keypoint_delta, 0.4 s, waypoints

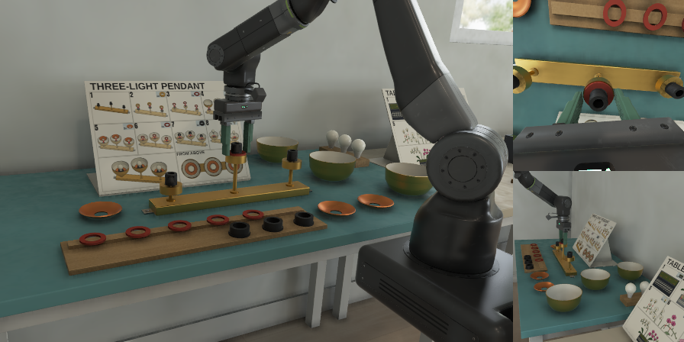R -33 281 1107, 0 100 0, -79 0 -62, 52. Base. Camera 416, 2 29 96, 100 -6 0

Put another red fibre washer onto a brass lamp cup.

R501481499506500506491499494 B500500500
